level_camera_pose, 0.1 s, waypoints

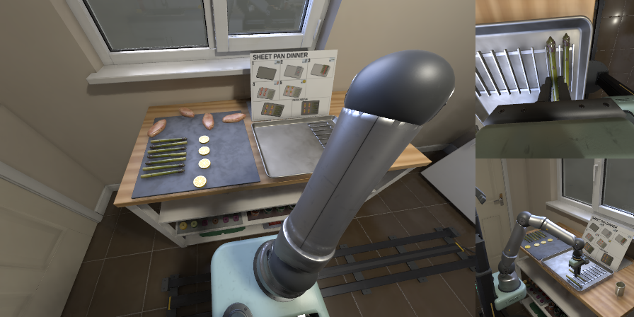R 438 459 435, 0 100 -1, 17 0 -99, 13. Base. Head -8 51. Camera 518, 0 77 63, 100 0 0
R610615359500600499517500401013 B500500500 E500500

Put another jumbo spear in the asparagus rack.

R611615359500600500516500401009 B500501500 E504500
